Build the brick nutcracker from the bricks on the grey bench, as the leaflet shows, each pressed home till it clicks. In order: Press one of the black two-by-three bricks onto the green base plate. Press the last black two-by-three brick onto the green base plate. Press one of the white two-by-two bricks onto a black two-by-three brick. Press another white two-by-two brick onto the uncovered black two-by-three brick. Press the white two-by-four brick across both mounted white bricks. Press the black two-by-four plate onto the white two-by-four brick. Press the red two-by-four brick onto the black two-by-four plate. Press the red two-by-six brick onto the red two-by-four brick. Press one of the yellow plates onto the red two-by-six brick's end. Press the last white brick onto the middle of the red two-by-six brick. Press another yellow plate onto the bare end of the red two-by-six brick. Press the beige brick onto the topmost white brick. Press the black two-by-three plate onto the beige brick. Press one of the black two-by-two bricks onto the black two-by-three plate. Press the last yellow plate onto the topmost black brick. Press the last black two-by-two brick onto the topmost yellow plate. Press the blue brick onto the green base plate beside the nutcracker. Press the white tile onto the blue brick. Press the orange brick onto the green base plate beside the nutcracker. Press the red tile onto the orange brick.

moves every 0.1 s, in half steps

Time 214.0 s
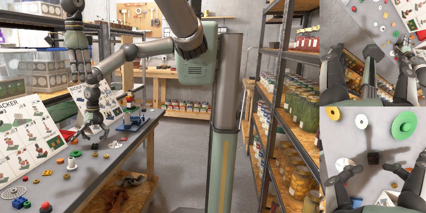C514 R423612522500600500400500492042t500470629i523602630m500529630r477602629e460508578 L430524457500600501452500588126t500576645i523426647m500426647r477426647e497447425

R504500502
hold
hold
R502498504
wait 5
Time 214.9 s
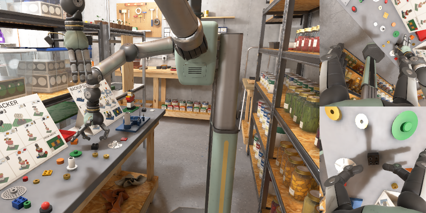C514 R423612522500600500400500492042t500470629i523602630m500529630r477602629e460508579 L430524457500600501452500588126t500576645i523426647m500426647r477426647e497447425

R502498506
hold
hold
hold
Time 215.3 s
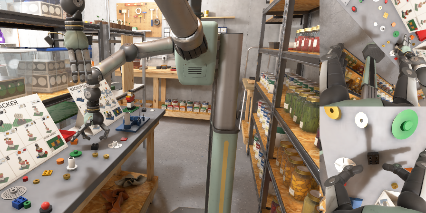C514 R423612522500600500400500492042t500470629i523602630m500529630r477602629e460508579 L430524457500600501452500588126t500576645i523426647m500426647r477426647e497447425

R502508504
R500518504
R500524504
R500524502t500503500m500499500
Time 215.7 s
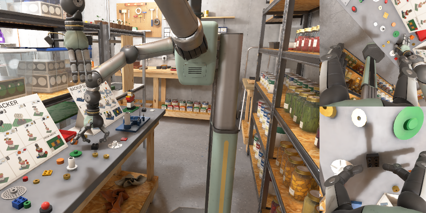C514 R423616523500600500400500492042t500470629i523602630m500529630r477602629e460511578 L430524457500600501452500588126t500576645i523426647m500426647r477426647e497447425

R502520502t500506500m500495500
R504516502t500510500m500492500
R502508502498500500500t500504500m500490500e504518494
R502504502t500502500m500495500e504518496
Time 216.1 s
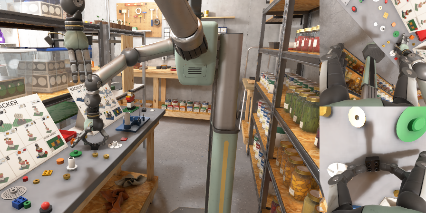C514 R423620522500600499400500492027t500477629i523602630m500521630r477602629e461514577 L430524457500600501452500588126t500576645i523426647m500426647r477426647e497447425

Rt500501500m500495500
R504500504t500499500m500497499r500499501
Rt500500499i500497502m500496498r500496503
Rt500502499i500496503m500494498r500495504
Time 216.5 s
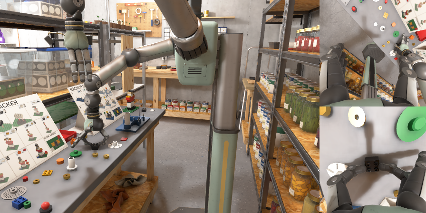C514 R423620522500600499400500492027t500476628i523600631m500520630r477600631e461515577 L430524457500600501452500588126t500576645i523426647m500426647r477426647e497447425

Ri500495504r500495504
Ri500495504
R504496502i500495504r500497503
R504484502i500496503r500496503
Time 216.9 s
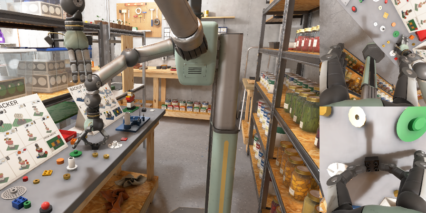C514 R423619522500600499400500492026t500476628i523595635m500520630r477597634e461515577 L430524457500600501452500588126t500576645i523426647m500426647r477426647e497447425

R502470504t500503499i500497502r500496503
R503458516500498500500t500504499m500494498r500496503
R508452530500496500500i500497502m500493498r500496502
R510456557500492500500t500505498i500496503m500492497r500496503
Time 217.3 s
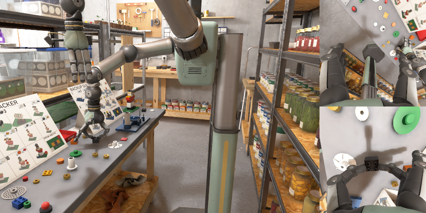C514 R423610527500600499401500490025t500476629i523592637m500519631r477591638e458510584 L430524457500600501452499588126t500576645i523426647m500426647r477426647e497447425

R512466581500488498500t500506497i500495503m500491496r500496503
R515470601500486498500t500507497i500495503m500490496r500496503e485470599
R516470613500484500500
R518470617500480500500t500508497i500495503m500488495r500497502
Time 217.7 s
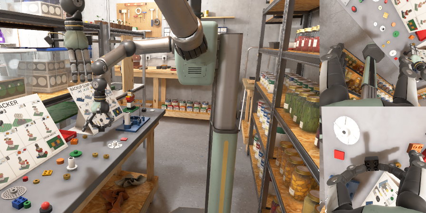C514 R426604550499600499402499478025t500476629i523587641m500519631r477587641e455503608 L430524457500600501452500588126t500576645i523426647m500426647r477426647e497447425

R518470619502478498500
R519470621502478498500t500509496i500494503m500486493r500497502e519466603
R519472623500476498500e527464604 Le494498504
R517472621500476498500i500496502e535468602
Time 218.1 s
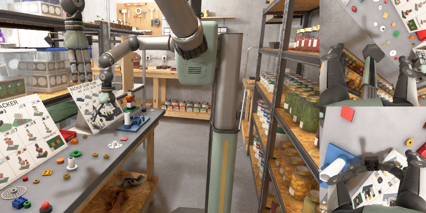C514 R429597576500600499408499461025t500476629i523581644m500519631r477584643e459496633 L430524457500600501452500588126t500576645i523426647m500426647r477426647e497447424

R517472621500476498500e543470595
R517472621500474498500
R519472623502474500500
R519474621502474500500i500498501
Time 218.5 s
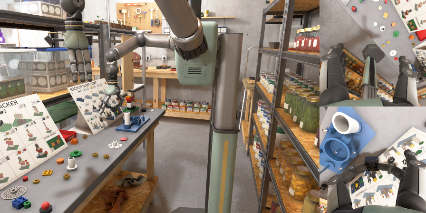C514 R432591603499600500418499443025t500476629i523579645m500519631r477584643e471490655 L430524457500600501452500588126t500576645i523426647m500426647r477426647e497447425

R517474621500474498500e563478574
R517474621500472498500e565478566
R519472621502472500500e566482559
R519474621502474500500e568484553
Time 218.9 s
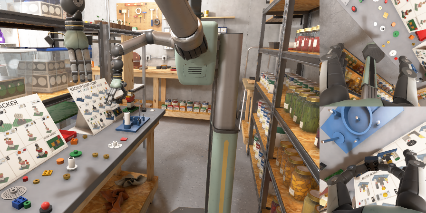C514 R435586630500600500431500427025t500476629i523578645m500519631r477584643e486485671 L430524457500600501452500588126t500576645i523426647m500426647r477426647e497447425

R517474621500474500500
R517472621500474500500
R519474621502474498500
R516476619502476500500
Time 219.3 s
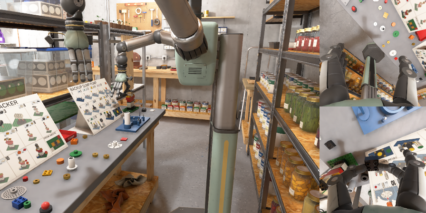C514 R438580657500600499447499415025t500476629i523578645m500519631r477584643e501484681 L430524457500600500452500588126t500576645i523426647m500426647r477426647e497447425

R516474619500478500500e546492521
R518476615500478500500
R516476611502480500500
R515478603502482500500
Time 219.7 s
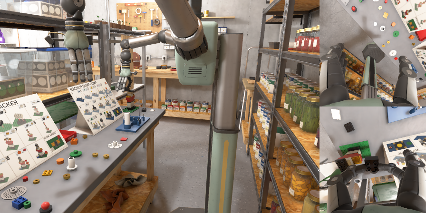C514 R440575683500600499461499408025t500476629i523578645m500519631r477584643e511483685 L430524457500600500452500588126t500576645i523426647m500426647r477426647e497447425

R513480593502484500500
R512484581502488500500
R511486569502492500500
R510490553502494500500
